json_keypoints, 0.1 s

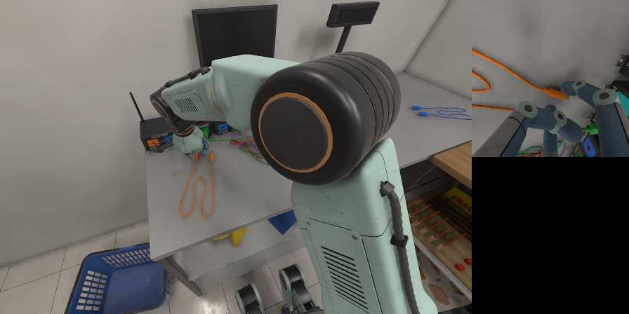R 550 161 24, 20 -9 -98, 91 -35 22, 35, tips 0 28 103, 21 12 146, -21 12 146. Base. Head -21 47. Camera 90 182 490, 64 -24 -73, -35 -94 0
{"arm": {"points": [526.0, 171.6, 141.4, 524.9, 170.9, 18.2, 575.4, 151.6, 30.3], "thumb": [0.0, 28.2, 102.5], "index": [21.3, 12.2, 146.4], "middle": [-21.2, 12.0, 146.3]}, "base": [0.0, 0.0, 0.000], "head": [-0.360, 0.820]}

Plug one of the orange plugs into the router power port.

{"arm": {"points": [525.9, 171.6, 136.4, 524.8, 170.9, 13.2, 575.5, 151.6, 25.4], "thumb": [0.0, 28.2, 101.8], "index": [20.9, 11.9, 146.4], "middle": [-21.3, 12.0, 146.3]}, "base": [0.0, -0.2, 0.000]}
